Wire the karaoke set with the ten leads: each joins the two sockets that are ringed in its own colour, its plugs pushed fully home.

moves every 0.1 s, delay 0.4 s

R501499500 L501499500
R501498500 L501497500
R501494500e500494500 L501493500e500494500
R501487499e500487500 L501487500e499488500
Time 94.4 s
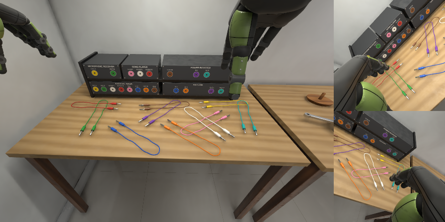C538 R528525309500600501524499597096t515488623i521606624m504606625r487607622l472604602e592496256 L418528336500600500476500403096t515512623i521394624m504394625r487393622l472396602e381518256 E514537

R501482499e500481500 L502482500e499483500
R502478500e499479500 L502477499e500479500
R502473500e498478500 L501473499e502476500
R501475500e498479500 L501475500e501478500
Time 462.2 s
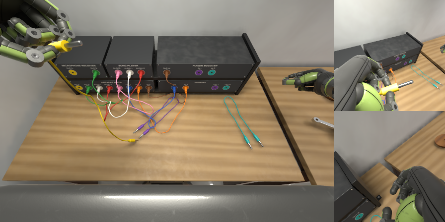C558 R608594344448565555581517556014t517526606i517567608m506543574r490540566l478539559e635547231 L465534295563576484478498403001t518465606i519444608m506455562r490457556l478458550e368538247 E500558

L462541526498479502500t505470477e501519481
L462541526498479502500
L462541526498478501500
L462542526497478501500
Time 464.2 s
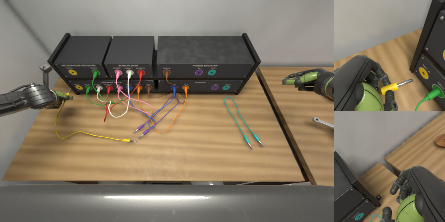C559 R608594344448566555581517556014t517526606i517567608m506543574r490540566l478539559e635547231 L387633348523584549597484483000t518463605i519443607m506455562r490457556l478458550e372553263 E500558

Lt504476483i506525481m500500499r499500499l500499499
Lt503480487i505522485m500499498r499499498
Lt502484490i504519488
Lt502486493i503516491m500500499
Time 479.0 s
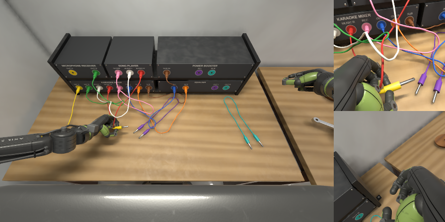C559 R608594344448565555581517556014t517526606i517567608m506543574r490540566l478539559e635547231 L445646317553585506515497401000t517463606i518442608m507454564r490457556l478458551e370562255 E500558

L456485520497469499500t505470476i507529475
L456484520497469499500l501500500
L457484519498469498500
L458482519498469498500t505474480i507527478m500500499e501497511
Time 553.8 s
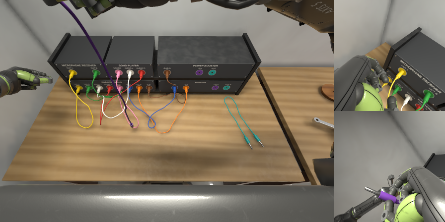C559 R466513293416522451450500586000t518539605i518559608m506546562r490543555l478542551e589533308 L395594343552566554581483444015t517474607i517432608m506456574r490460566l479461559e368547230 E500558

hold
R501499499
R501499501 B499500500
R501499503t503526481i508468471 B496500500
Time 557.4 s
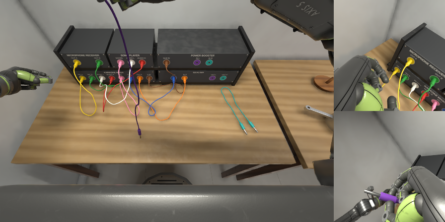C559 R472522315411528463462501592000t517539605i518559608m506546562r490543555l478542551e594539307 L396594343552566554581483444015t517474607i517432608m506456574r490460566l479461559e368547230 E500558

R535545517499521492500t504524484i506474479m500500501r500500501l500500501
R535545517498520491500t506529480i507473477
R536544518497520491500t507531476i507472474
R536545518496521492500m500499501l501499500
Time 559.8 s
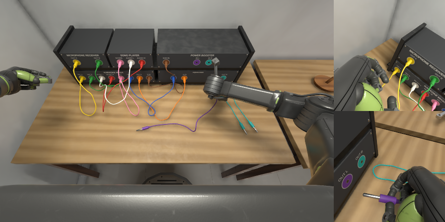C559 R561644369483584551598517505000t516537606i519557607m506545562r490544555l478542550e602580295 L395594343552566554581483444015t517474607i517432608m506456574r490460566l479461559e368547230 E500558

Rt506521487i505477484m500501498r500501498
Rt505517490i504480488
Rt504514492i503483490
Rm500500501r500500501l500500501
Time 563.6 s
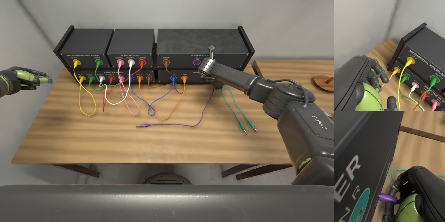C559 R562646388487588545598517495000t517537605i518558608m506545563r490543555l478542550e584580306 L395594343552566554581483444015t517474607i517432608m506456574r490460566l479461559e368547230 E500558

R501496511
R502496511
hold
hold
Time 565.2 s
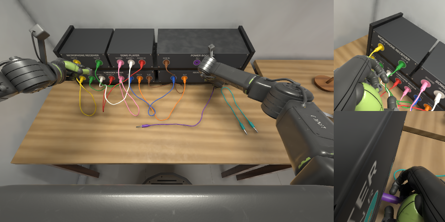C559 R562646389486588545598518495010t514530606i518566608m506544565r490542557l478541551e583579306 L426594353552566554581483444015t517474607i517432608m506456574r490460566l479461559e371554259 E500558

R501487454
R500491450r500500502 L500499499
R501494459r500500502
R501496473
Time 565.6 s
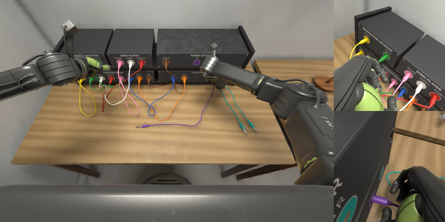C559 R562642384486588545598518495015t517526606i517569608m506544573r490541562l478539558e590578303 L442594358552566554581482444015t517474607i517432608m506456574r490460566l479461559e376556272 E500558

R500499487
hold
R500499499
hold
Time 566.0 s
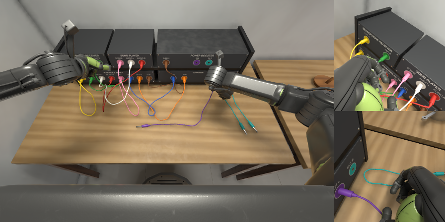C559 R563637364486588546598518495015t517526606i517568608m506544574r490541565l478539560e602577296 L442594358552566554581483444015t517474607i517432608m506456574r490460566l479461559e376556273 E500558

hold
hold
hold
L500498499
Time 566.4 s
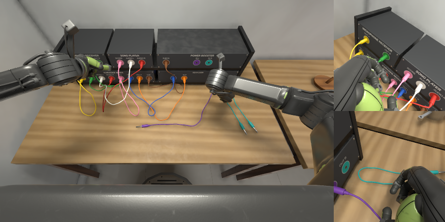C559 R563637361486588545598518495015t517526606i517568608m506544574r490541566l478539560e603577295 L442594358552566554581482444015t517474607i517432608m506456574r490460566l479461559e376556273 E500558

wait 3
Le500504500
Le501514499
Le502518499
Le503520499
Le503522498
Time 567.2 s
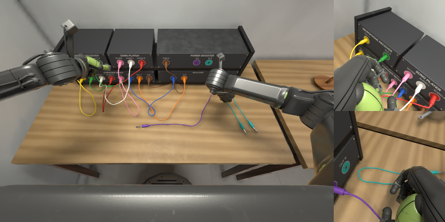C559 R563636361486588545598518495015t517526606i517568608m506544574r490541566l478539560e603577295 L442594358552566554581482444015t517474607i517432608m506456574r490460566l479461559e376556273 E500558

Le505525498
Le506525498
Le507526498
Le509527499
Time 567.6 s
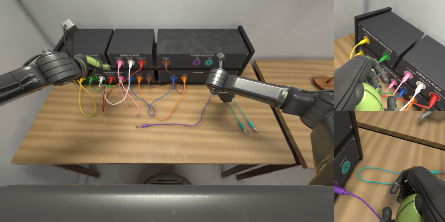C559 R563636361486588545598518495015t517526606i517568608m506544574r490541566l478539560e604577295 L442594358552566554581482444015t517474607i517432608m506456574r490460566l479461559e377563272 E500558

Le511528499
L501498499e514530499
Le517531499
Le519532499
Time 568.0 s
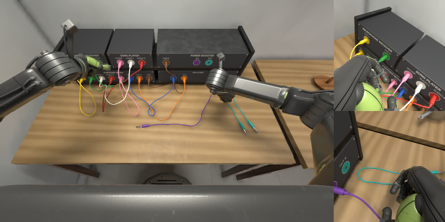C559 R563636361486588545598518495015t517526606i517568608m506544574r490541566l478539560e603577295 L442594358552566554581482444015t517474607i517432608m506456574r490460566l479461559e379574271 E500558

Le522533499
Le526533500
Le529533500
L500499499e530530501
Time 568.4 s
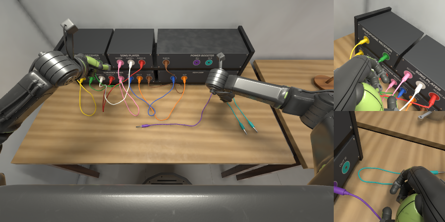C559 R563636361486588545598518495015t517526606i517568608m506544574r490541566l478539560e603577295 L442594358552566554581482444015t517474607i517432608m506456574r490460566l479461559e385586270 E500558

Le520518501
hold
L500499499
hold
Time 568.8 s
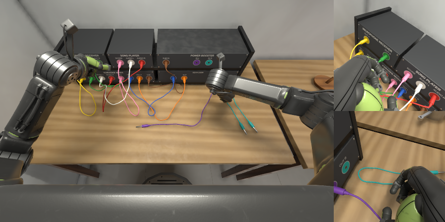C559 R563636361486588545598518495015t517526606i517568608m506544574r490541566l478539560e603577295 L442594358552566554581482444015t517474607i517432608m506456574r490460566l479461559e396601270 E500558

hold
B499502500
B496509500
B490521500
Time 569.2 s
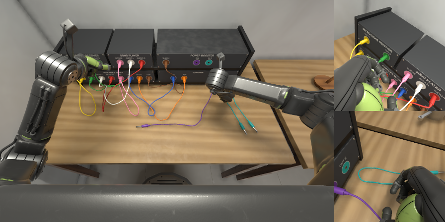C559 R563636361486588545598518495015t517526606i517568608m506544574r490541566l478539560e603577295 L442594358552566554581482444015t517474607i517432608m506456574r490460566l479461559e401605270 E500558

B483534500
B478545501
B475551501
B474552501
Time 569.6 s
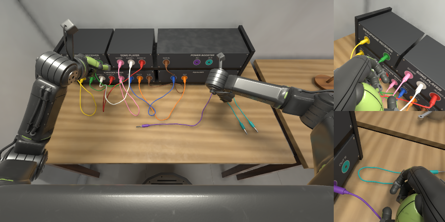C559 R563637361486588545598519495015t517526606i517568608m506544574r490541566l478539560e602577294 L442594358552566554581482444015t517474607i517432608m506456574r490460566l479461559e399605269 E500558

B476549500
R504501501500500500500 B479543500
R504501501 B483534500
B489522500
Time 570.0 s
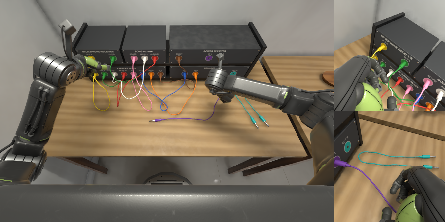C559 R562636360486588545598518495015t517526606i517568608m506544574r490541566l478539560e603577295 L441594358552566554581482444015t517474607i517432608m506456574r490460566l479461559e400605269 E500558

hold
hold
hold
hold
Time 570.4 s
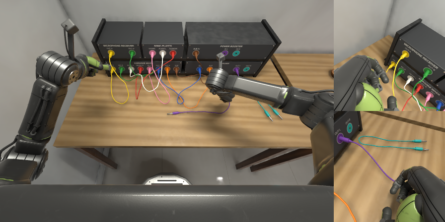C559 R564636361486588545598518495015t517526606i517568608m506544574r490541566l478539560e605577295 L443594359552566554581482444015t517474607i517432608m506456574r490460566l479461559e402605271 E500558

hold
hold
hold
hold
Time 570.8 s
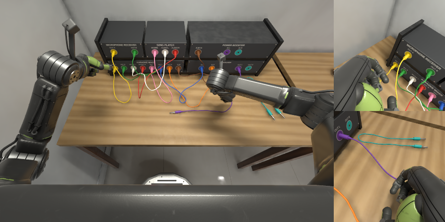C559 R563637361486588545598518495015t517526606i517568608m506544574r490541566l478539560e603577294 L443594359552566554581482444015t517474607i517432608m506456574r490460566l479461559e401605270 E500558

hold
hold
R496500498500496500500
R491502496501490499500
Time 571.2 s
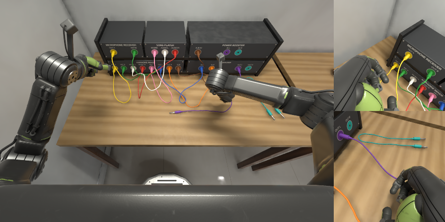C559 R563636361486588545598518495015t517526606i517568608m506544574r490541566l478539560e604577295 L442594358552566554581482444015t517474607i517432608m506456574r490460566l479461559e401605270 E500558

R485504494502482498500
R480506492502476498500
R476506491502472498500
R473505491502470498500
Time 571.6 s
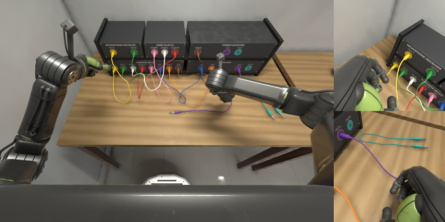C559 R562636361485588545598518497015t517526606i517568608m506544574r490541566l478539560e603577295 L442594358552566554581482444015t517474607i517432608m506456574r490460566l479461559e400605270 E500558

R473503491503469498500
R472501491503469499500
R472500491503469499500
R472500492503469499500
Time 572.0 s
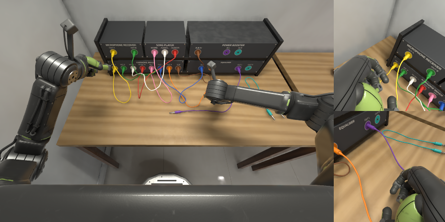C559 R553639358473587541594514531015t517526606i517568608m506544574r490541566l478539560e606577293 L442594358552566554581482444015t517474607i517432608m506456574r490460566l479461559e401605270 E500558

R474505492503469500500
R476510493504470501500
R479515494504470501500e503505495
R480519494503470501500e500506497
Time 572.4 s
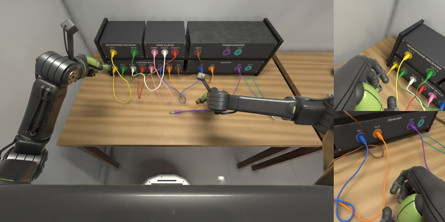C559 R540640354460587528570509571015t517526606i517568608m506544574r490541566l478539560e609575291 L442594358552566554581482444015t517474607i517432608m506456574r490460566l479461559e401605270 E500558

R482520494503471502500e497504501
R483518495503473502500e494505503
R488514496502480501500e494507503
R492508497501488501500e495505502
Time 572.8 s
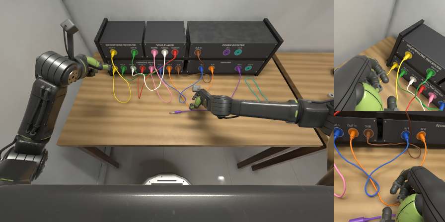C559 R530643351451586514536505593015t517526606i517568608m506544574r490541566l478539560e610575289 L442594358552566554581482444015t517474607i517432608m506456574r490460566l479461559e401605270 E500558

R496504498501494501500
hold
R501499499500500500500
hold
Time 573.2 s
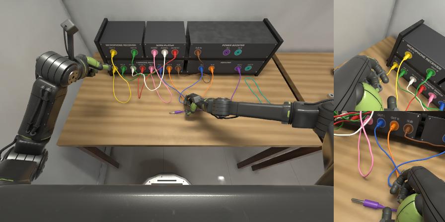C559 R522652348448585496494501600015t517526606i517568608m506544574r490541566l478539560e608578290 L442594358552566554581482444015t517474607i517432608m506456574r490460566l479461559e401605270 E500558

hold
R500499500
hold
R497500499
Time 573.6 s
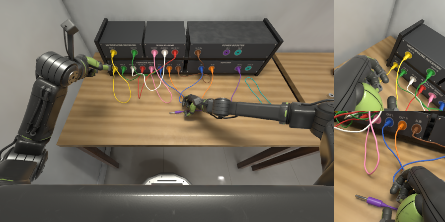C559 R521654347447585493486500599015t517526606i517568608m506544574r490541566l478539560e608579290 L442594358552566554581482444015t517474607i517432608m506456574r490460566l479461559e401605270 E500558

R493502497
R489505496e494514498
R486509496e491521496
R487512496e490520496
R492511497e492516496
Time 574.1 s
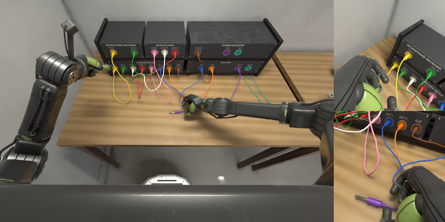C559 R520654347447585493486500599015t517526606i517568608m506544574r490541566l478539560e607579290 L442594358552566554581482444015t517474607i517432608m506456574r490460566l479461559e401605270 E500558

R497510499e495512496
R500507499e497509496
R500503499e498506498
hold
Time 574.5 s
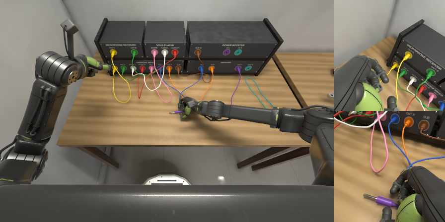C559 R515658346447585493486500599015t517526606i517568608m506544574r490541566l478539560e604586289 L442594358552566554581482444015t517474607i517432608m506456574r490460566l479461559e401605270 E500558

hold
hold
Rt500505500i500496500
hold
